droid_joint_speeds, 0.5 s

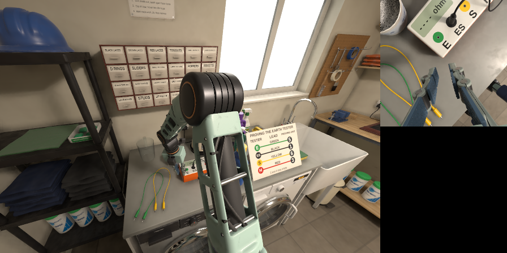R joints 4 25 11 111 -25 42 58, 507 -20 1027, 10 -20 -97, -57 -82 11, 24. Torso joints 443. Base. Camera 5 104 1605, 82 -29 -49, -34 -94 0

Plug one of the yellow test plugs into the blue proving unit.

[0.22, 0.45, 0.23, -0.59, 0.42, 0.67, -0.61, 0.82, 0.000, 0.000, 0.000, 0.000]
